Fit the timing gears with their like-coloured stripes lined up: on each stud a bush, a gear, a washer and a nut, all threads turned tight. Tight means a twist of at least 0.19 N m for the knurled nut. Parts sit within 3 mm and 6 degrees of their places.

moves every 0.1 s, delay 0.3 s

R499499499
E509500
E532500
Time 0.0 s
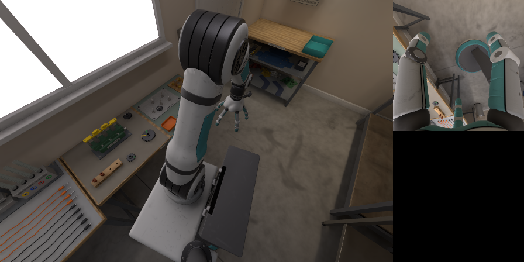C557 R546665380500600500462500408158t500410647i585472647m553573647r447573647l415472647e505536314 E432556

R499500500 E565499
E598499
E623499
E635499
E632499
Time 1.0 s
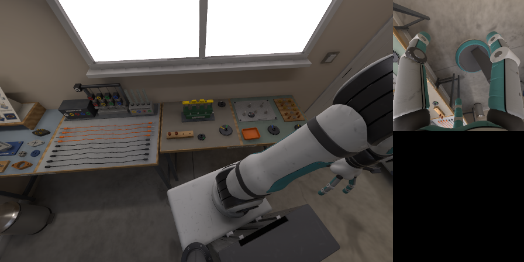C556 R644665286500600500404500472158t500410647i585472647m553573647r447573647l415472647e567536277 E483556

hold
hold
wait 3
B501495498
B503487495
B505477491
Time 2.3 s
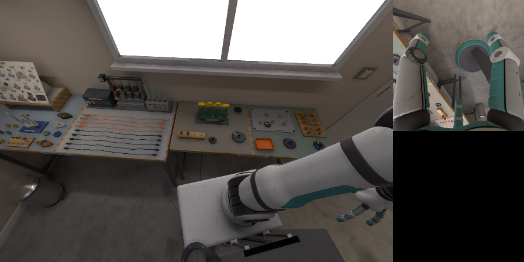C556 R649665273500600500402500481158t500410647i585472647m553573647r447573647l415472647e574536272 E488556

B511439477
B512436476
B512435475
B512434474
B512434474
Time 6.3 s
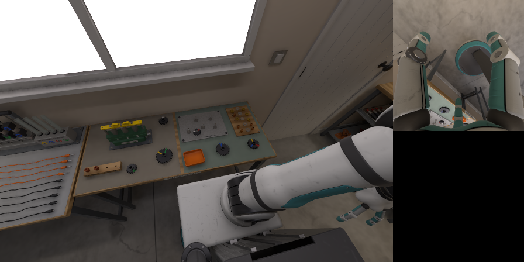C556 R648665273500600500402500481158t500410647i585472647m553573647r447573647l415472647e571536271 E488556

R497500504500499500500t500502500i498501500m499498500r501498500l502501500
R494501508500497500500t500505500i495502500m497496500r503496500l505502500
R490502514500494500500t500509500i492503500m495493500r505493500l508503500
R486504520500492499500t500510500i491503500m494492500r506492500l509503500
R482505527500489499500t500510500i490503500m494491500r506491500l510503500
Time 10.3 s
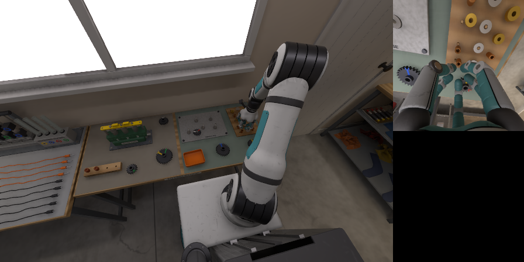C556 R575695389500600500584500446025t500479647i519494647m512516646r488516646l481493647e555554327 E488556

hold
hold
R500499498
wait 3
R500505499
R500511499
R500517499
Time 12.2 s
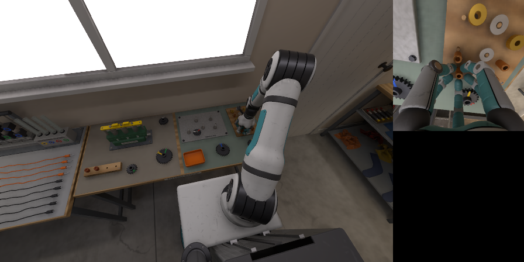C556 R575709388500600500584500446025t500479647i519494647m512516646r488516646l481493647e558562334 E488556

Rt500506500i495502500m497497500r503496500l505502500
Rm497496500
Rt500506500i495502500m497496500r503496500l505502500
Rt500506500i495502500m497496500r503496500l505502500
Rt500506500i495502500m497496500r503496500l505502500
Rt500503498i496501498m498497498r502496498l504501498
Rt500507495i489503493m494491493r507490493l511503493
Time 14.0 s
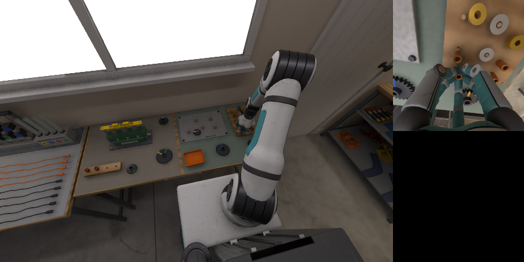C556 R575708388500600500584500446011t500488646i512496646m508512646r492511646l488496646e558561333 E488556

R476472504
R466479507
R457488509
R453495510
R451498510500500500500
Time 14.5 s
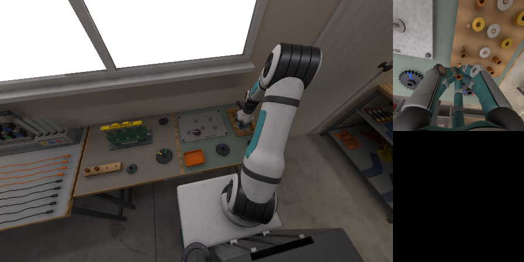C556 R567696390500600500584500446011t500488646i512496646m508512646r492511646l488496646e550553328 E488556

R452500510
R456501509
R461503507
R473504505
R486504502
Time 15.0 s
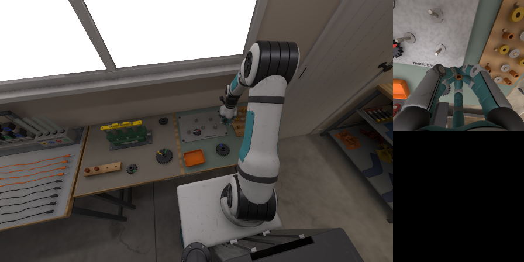C556 R541694396501600500584499446011t500488646i512496646m508512646r492511646l488496646e538554330 E488556

R495503501
hold
R501499499i482507488m491485490r511487490l516505490
hold
hold
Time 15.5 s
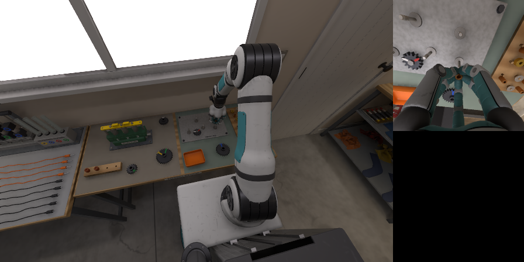C556 R531696399500600500584500446011t500488646i512496646m508512646r492511646l488496646e534556332 E488556

hold
R501499500
R502499500
hold
hold
hold
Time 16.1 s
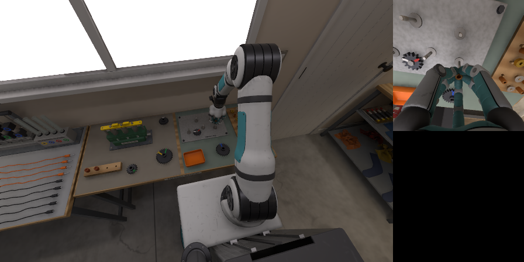C556 R531696399500600500584500446011t500488646i512496646m508512646r492511646l488496646e534556332 E488556

R500500499
R500502498
R501504498
R501504499
R501504499
R500504499i482508487m491484489
R500504499
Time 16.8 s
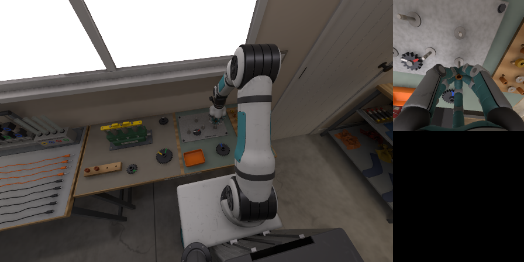C556 R531697398500600500584500446011t500488646i512496646m508512646r492511646l488496646e534557333 E488556

R501504499
R501504499
R501504499
R500504499
R500504499
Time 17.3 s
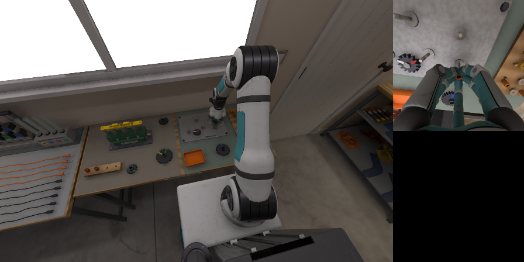C556 R531700398500600500584500446011t500488646i512496646m508511646r492511646l488496646e534558334 E488556

R501505499
R501505499
R500504499
R500504499
R501504499
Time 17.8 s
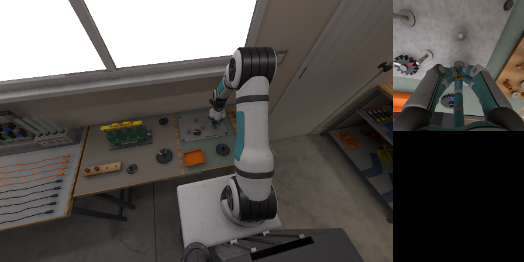C556 R531703398500600500584500446011t500488646i512496646m508511646r492511646l488496646e534560336 E488556

R501504499
R500504499
R500504499
R500504499
R500504499
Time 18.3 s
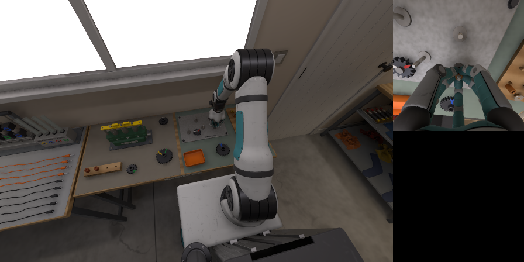C556 R531706398500600500584500446011t500488646i512496646m508511646r492511646l488496646e534562337 E488556

R501503499t500511494i482507488r512487489
hold
hold
R501499499
hold
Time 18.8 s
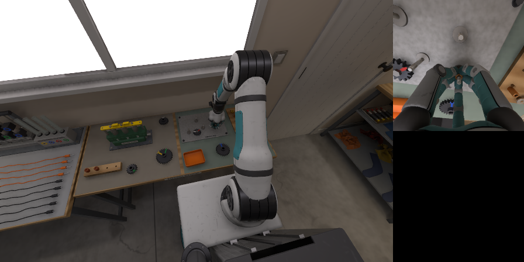C556 R531708399500600500584500446011t500488646i512496646m508511646r492511646l488496646e534563338 E488556

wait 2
R500500499t500507496i489505493m494490494r507492494l510503495
Rt500501499i498501499m499498499r501499499l502501499
Rt500499500i501500500m500501500r500501500l499500500
R500501499
Rt500499500m500500499r500501500
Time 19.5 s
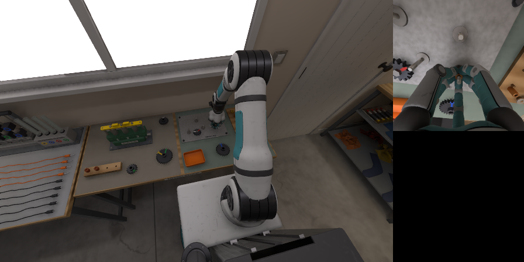C556 R531708398500600500584500446013t500487646i514496647m509513646r491512646l487496647e534563338 E488556

Rt500499500i500500499m501500500r499501500l499500500
Rt500496500i503499500m503503500r497503500l496498500
Rt500494500i506498500m504504500r496504500l493498500
Rm503504500r497503500l495498500
Ri503499500m501502500r499501500
R501497499m499500500
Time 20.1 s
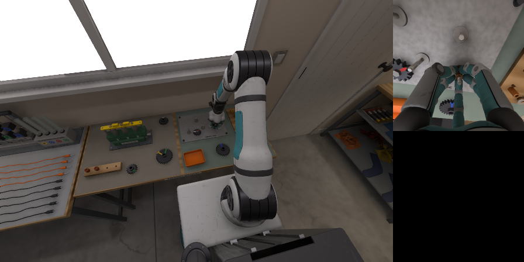C556 R531708398500600500584500446021t500483646i517495646m511515646r489515646l484495646e534563338 E488556

R501491499m499499500
R501483499
R501474499
R506471499
R516476499
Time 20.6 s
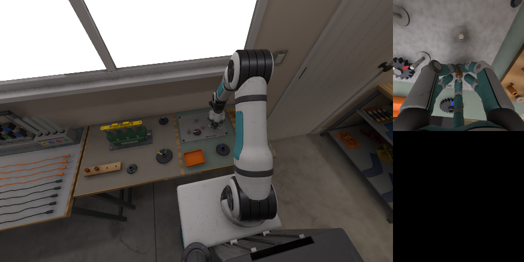C556 R531704398500600500584500446024t500480646i520494647m512517646r488516646l481494646e534561336 E488556

R528483499
R541490499
R549495498
R551498498
R550499498
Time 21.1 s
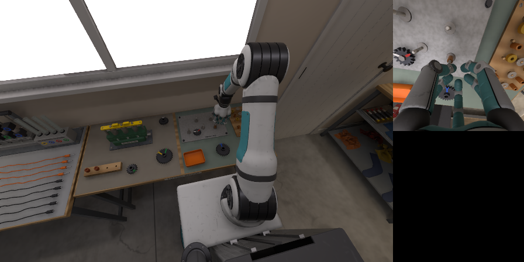C556 R543694398500600500584500446024t500480646i520494647m512516646r488516646l481494646e540554330 E488556

R546501498
R537502498
R524504498
R513504499
hold
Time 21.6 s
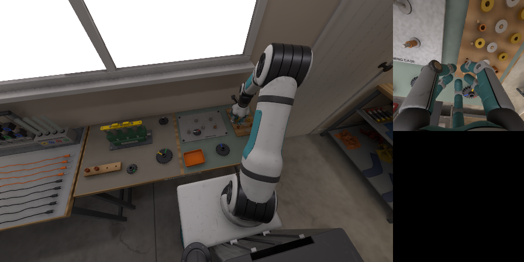C556 R568694397499600500584500446024t500480646i520494647m512516646r488516646l481494646e552556330 E488556

hold
R500499499
hold
R500501499
R500507499
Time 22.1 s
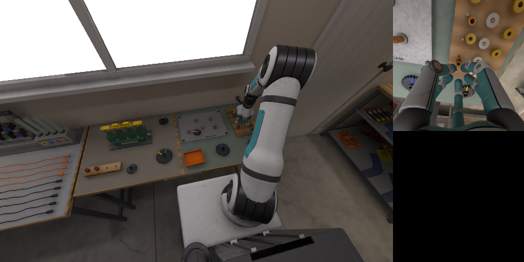C556 R572695397500600500584500446024t500480646i520494647m512516646r488516646l481494646e554557331 E488556

R500513499
R500517499
R500519499
R500518499
R500515499
R500511499
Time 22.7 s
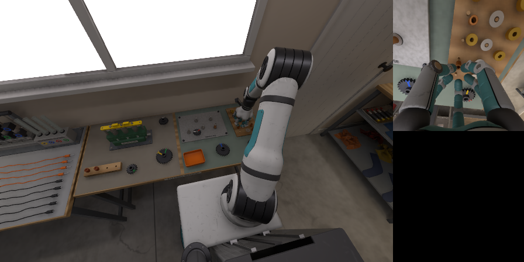C556 R571702397500600500584500446024t500480646i520494647m512516646r488516646l481494646e555561334 E488556

R500507499
hold
hold
hold
hold
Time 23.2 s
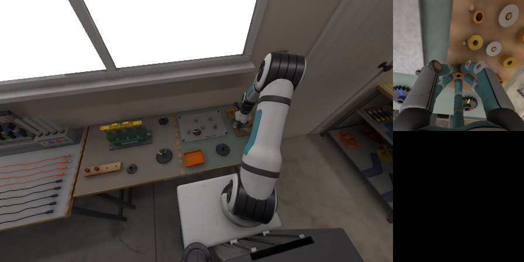C556 R571709397500600500584500446024t500480646i520494647m512516646r488516646l481494646e555565337 E488556

hold
Rt500501500i499500500
Rt500504500i496501500m498497500r502497500l504501500
Rt500505500i495501500m497496500
Rt500505500i495502500r503497500l504502500
Rt500505500i495502500m497496500r503496500l505502500
Rt500505500i495502500m497496500
Rt500501500i495502500m498498500r503496500l505501500
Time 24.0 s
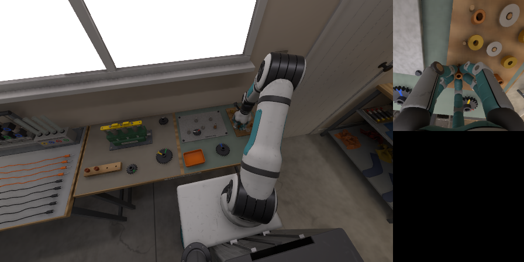C556 R571709397500600500584500446017t500484647i516495647m510513647r490514646l484495646e555565337 E488556

Rt500502498i497501498m498497498r502497498l503501498
Rt500507496i490503494m494491494r506492494l509503494
Rt500512493i484505489m491486490r510487490l515505490
Rt500514492i481506487m489484488r511485488l517506488
Ri482506488r511486489l516506489
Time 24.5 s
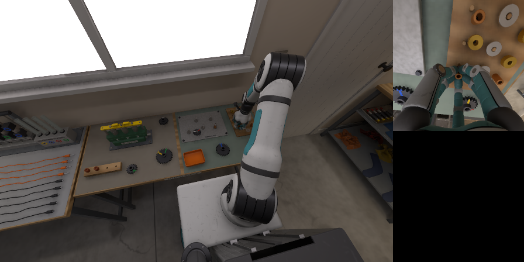C556 R571708397500600500584500446012t500486647i513496647m508512647r491512647l487496647e555565337 E488556

Rt500512493
Rl516505490
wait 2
R500494499
R499486500
R494477502
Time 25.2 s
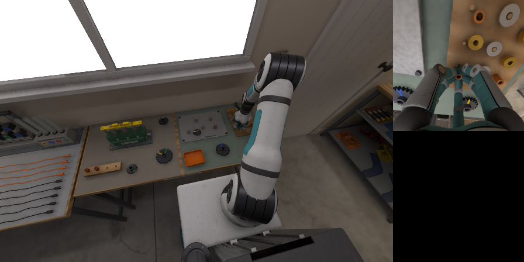C556 R571709397500600500584500446011t500488646i512496646m508511646r492511646l488496646e555565337 E488556

R487470504
R476471509
R465478513
R457487517
R452495519
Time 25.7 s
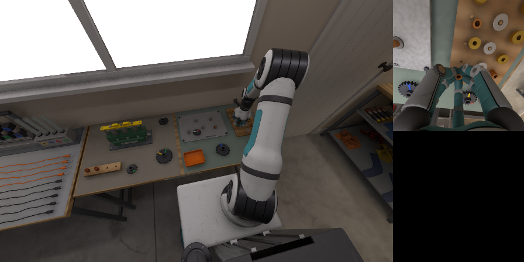C556 R567698399500600500584500446011t500488646i512496646m508511646r492511646l488496646e551558333 E488556

R450499519
R450499519
R454501518502500501500
R458502516503500501500
R469503511
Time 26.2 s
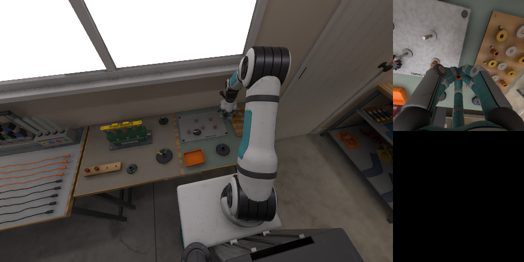C556 R542693409500600500584499446011t500488646i512496646m508511646r492511646l488496646e538561336 E488556

R482505506
R493504502
R499501501501500501500
hold
hold
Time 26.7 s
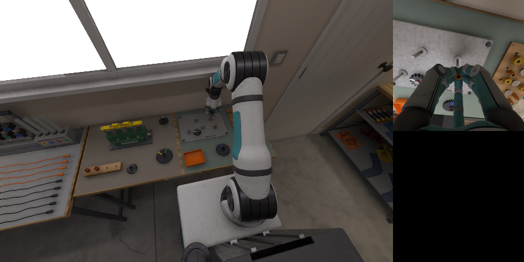C556 R525696416500600502584501446011t500488646i512496646m508511646r492511646l488496646e531565339 E488556

hold
R501500499
R501502498l515505491
R501504498
R501504499
R501504500
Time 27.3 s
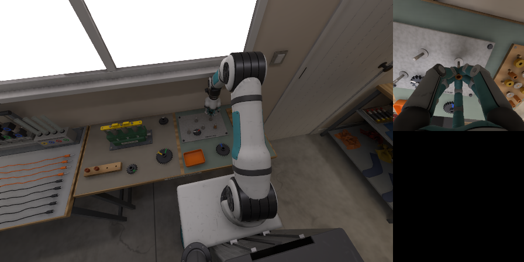C556 R525696416499600503584502446011t500488646i512496646m508511646r492511646l488496646e531565339 E488556

R501505500499500500500
R501505499
R501504499
R501503499499500499500
R500504499
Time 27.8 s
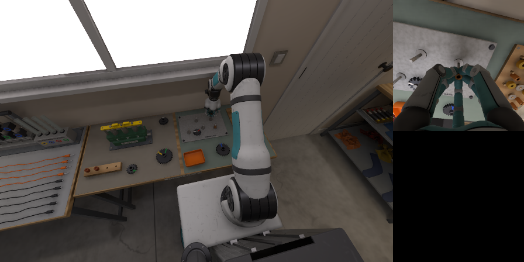C556 R525699416499600502584501446011t500488646i512496646m508511646r492511646l488496646e531567341 E488556

R500505499499500500500
R501504499
R501504499
R501504499
R501504499
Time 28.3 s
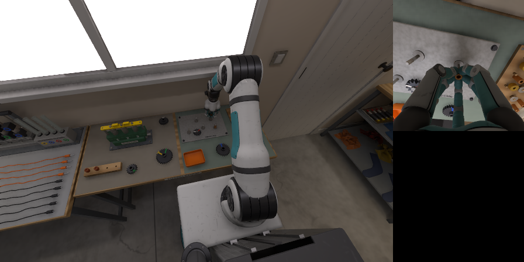C556 R525702416500600500584500446011t500488646i512496646m508511646r492511646l488496646e531569342 E488556

R501504499
R501504499
R500504499
R500504499
R501504499
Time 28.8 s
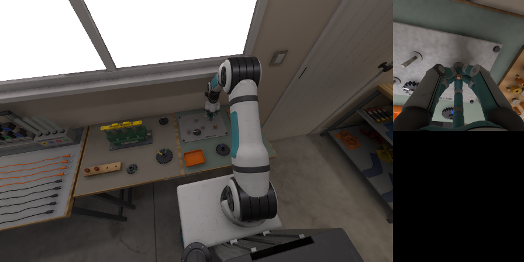C556 R525705416500600500584500446010t500488646i512496646m508511646r492511646l488496646e531571343 E488556

R501504499
R501504499
hold
hold
Rm489485488r512487489
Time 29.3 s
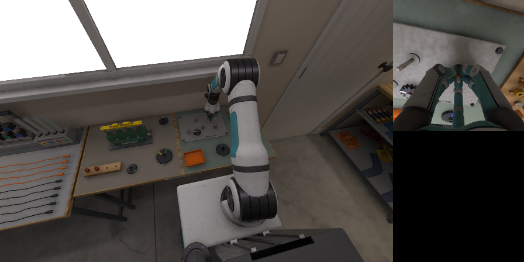C556 R525708416500600500584500446010t500488646i512496646m508511646r492511646l488496646e531573344 E488556

hold
Rt500510494i485506490m490487490r510489491l513504492
Rt500504498i494502497m496494497r504495497l506502497
Rt500499500i501500500m500500501r499500500l499500500
Rm501500500
Rt500499500m500500499r500501500
Ri500500499m500501499r500501500l499500500
Rt500498499i502499499m501502499r499502499l498499499
Rt500497499i503499499m502503499r498503499l497499499
Ri503499500m502502500
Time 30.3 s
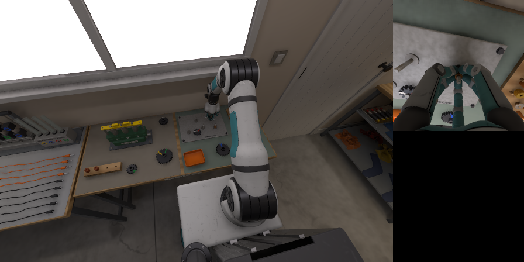C556 R525708416500600500584500446015t500485647i514495646m509513646r491513647l485495646e531573345 E488556

Rr499501501l498500501
Rt500499501l499500501
R500494499501500500500t500499501r500500501
R500487499503500501500
R501477499502498501500
R504470499501496500500
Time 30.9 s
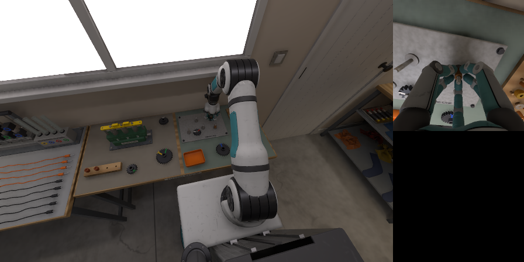C556 R525708416500600500584500446021t500482646i517494646m511515646r489515647l483495646e531572344 E488556

R514472501500491499500
R527480503500485499500
R540488506500482500500
R549494507499481500500
R553498507499480499500
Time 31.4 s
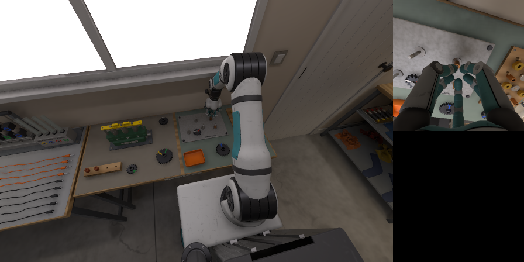C556 R529695417500600503589501455021t500482647i517494646m511515646r489515647l483495646e534564339 E488556

R553499507499480499500
R550500506499481499500
R545501505499481499500
R533503504499484500500
R520504502499489500500
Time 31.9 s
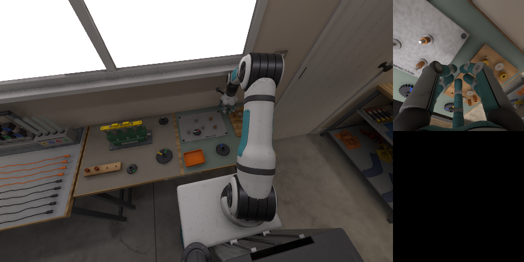C556 R556693421500600501600500491021t500482647i517494646m511515646r489515647l483495646e547568341 E488556

R509503501500494499500
hold
hold
hold
hold
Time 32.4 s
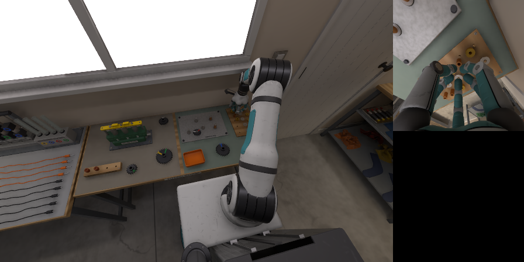C556 R569695422500600500599500513021t500482647i517494646m511515646r489515647l483495646e552571342 E488556

hold
R499498499
hold
R500499499
hold
hold
